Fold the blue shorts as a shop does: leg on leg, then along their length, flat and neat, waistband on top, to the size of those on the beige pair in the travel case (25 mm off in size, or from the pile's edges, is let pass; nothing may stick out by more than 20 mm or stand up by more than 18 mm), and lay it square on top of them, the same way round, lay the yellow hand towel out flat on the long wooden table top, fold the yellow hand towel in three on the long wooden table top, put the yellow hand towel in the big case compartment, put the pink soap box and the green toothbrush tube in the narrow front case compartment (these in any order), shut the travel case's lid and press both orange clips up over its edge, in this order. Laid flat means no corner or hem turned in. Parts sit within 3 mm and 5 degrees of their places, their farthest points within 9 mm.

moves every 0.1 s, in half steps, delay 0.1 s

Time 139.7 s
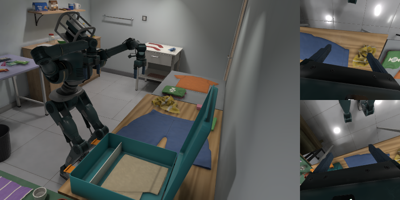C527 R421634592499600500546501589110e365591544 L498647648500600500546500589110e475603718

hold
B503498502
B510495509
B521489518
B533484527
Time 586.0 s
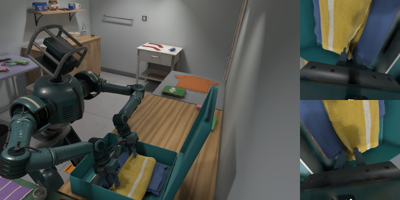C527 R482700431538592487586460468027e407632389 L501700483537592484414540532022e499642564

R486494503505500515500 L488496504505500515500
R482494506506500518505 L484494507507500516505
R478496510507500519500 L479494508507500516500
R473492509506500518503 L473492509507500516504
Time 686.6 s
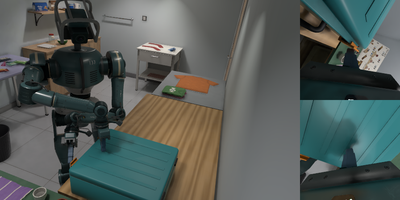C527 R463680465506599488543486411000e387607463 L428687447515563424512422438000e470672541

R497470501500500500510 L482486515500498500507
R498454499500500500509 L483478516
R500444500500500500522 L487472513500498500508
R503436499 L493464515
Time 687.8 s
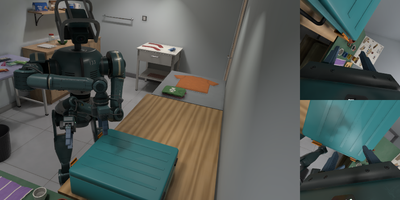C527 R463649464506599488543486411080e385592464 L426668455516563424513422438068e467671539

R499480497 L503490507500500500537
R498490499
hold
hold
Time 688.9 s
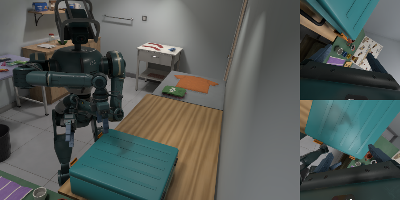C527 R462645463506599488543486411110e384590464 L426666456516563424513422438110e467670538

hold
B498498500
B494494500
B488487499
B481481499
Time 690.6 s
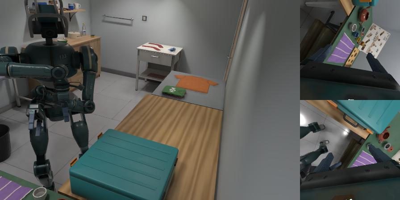C527 R414645480506599488542486410110e336590482 L377666473515563424512422438110e419670555

hold
hold
hold
hold
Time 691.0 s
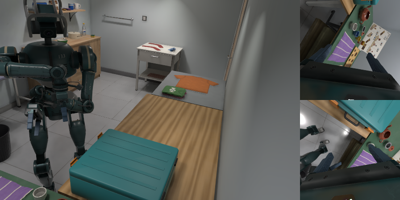C527 R413645480506599488542486410110e335590482 L376667473515563424512422438110e418670555

R500500500
L500500500
hold
hold
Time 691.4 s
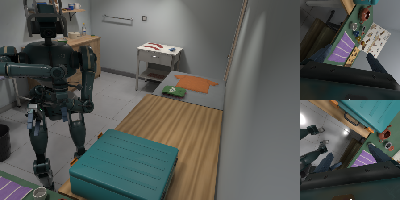C527 R413645480506599488542486410110e335590482 L376666473515563424512422438110e418670555

L500500500
hold
hold
hold
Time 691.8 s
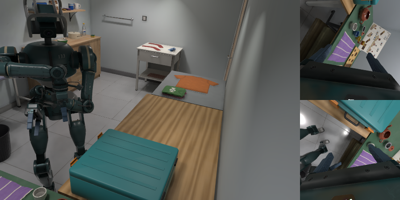C527 R413645480506599488542486410110e335590482 L376666473515563424512422438110e418670555

hold
hold
hold
hold
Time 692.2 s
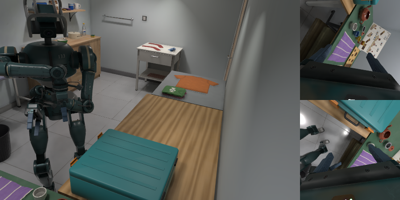C527 R413645480506599488542486410110e335590482 L376666473515563424512422438110e418670556

done
